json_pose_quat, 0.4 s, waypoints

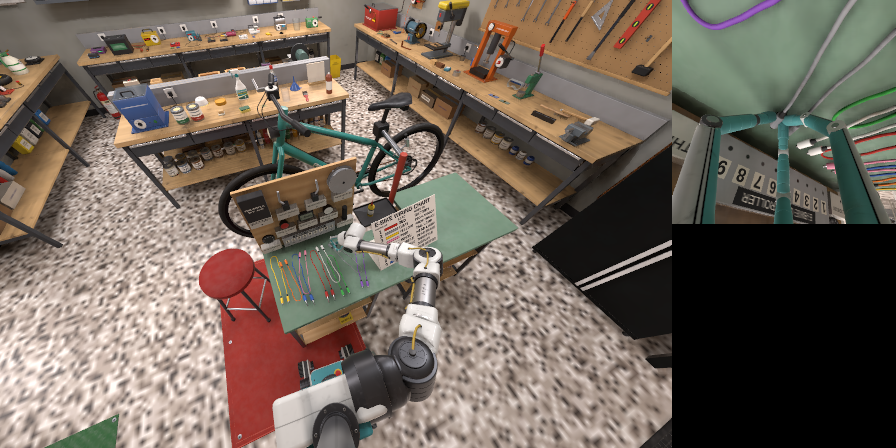R 681 -217 15, 39 28 -88, -42 90 10, 5, tips 0 -18 198, 4 2 199, -4 1 199. Base. Camera 12 -31 1166, 57 -17 -81, -30 -95 -1
{"arm": {"position": [0.681, -0.217, 0.015], "rotation": [0.229, -0.197, 0.948, 0.099], "gripper": 0.005, "thumb": [0.000, -0.018, 0.198], "index": [0.004, 0.002, 0.199], "middle": [-0.004, 0.001, 0.199]}, "base": [0.000, 0.000, 0.000]}

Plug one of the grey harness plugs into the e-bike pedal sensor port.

{"arm": {"position": [0.669, -0.223, 0.038], "rotation": [0.335, -0.114, 0.934, 0.045], "gripper": 0.015, "thumb": [0.000, -0.007, 0.195], "index": [-0.015, -0.008, 0.191], "middle": [0.014, -0.008, 0.191]}}
